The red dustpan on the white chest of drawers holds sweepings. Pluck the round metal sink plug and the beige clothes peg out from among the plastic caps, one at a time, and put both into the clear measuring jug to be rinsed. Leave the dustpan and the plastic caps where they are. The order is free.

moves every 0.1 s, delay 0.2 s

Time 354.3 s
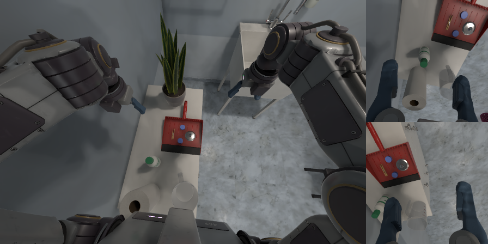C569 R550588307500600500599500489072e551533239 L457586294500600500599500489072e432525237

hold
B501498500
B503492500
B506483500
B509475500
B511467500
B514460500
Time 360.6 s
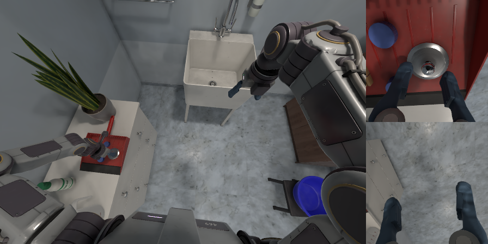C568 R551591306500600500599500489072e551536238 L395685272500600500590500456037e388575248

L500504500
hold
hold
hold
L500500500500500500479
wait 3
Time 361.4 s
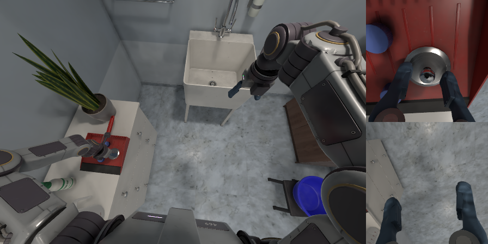C568 R551591306500600500599500489072e551536238 L395687272500600500590500456037e388577248

hold
hold
L500500500500500500493
hold
L500493500
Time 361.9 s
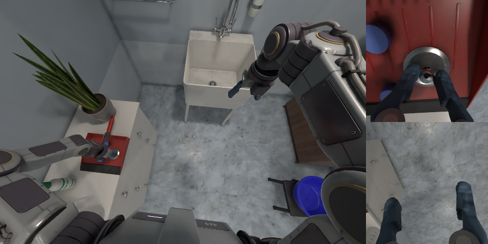C568 R551591306500600500599500489072e551536238 L395687272500600500590500456020e388577248

L500481500
L499466496500501500500
L498452488500503500500
L497444479500505500500
L497442470499506500500e514440469
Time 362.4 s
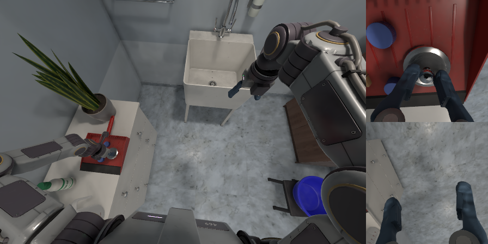C568 R551591307500600500599500489072e551536238 L395680271500600500589500455019e386570243

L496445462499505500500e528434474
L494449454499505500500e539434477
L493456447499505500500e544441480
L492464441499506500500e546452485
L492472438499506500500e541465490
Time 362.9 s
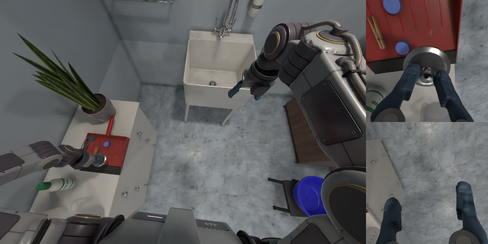C568 R551591306500600500599500489072e551536238 L393656257500600501585501448019e398543231

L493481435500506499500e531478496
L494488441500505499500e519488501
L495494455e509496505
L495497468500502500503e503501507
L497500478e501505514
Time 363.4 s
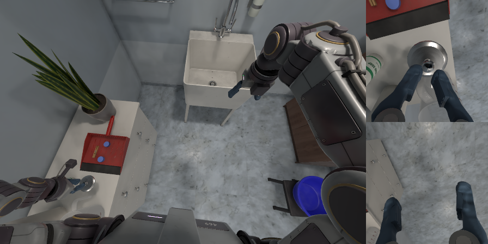C568 R551591306500600500599500489072e551536238 L390646231500600501581500441013e410533228

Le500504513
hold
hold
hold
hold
